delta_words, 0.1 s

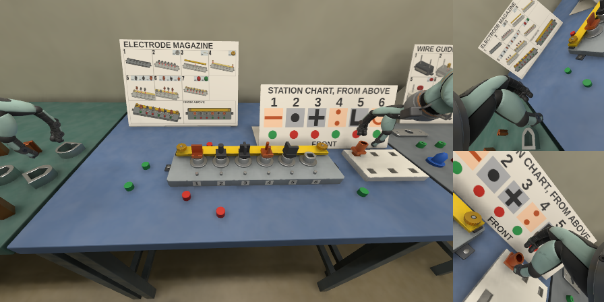R 405 260 373, 0 100 0, -3 0 100, 38, tips 12 14 105, 18 65 105, 3 64 106. L -359 207 254, 0 100 0, -16 0 -99, 35, tips 13 -15 105, 17 -63 106, 4 -63 105. Base. Head -3 18. Camera 344, 1 65 76, 100 -2 0

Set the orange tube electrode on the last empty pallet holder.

R down 5 away 1 open 1t500500500i500500500 Lt500501500m500499500 B500500500
